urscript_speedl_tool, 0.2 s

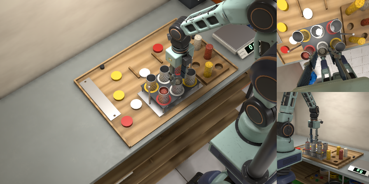R 109 1131 834, 1 100 -1, 79 0 61, 46. Base. Camera 1286, -4 83 56, 100 5 0

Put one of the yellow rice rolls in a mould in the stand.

speedl(in_tool([-0.001, 0.114, -0.049, 0.00, 0.00, 0.00]), a=5)
rq_move(164)
set_base([0.000, 0.000, 0.00])
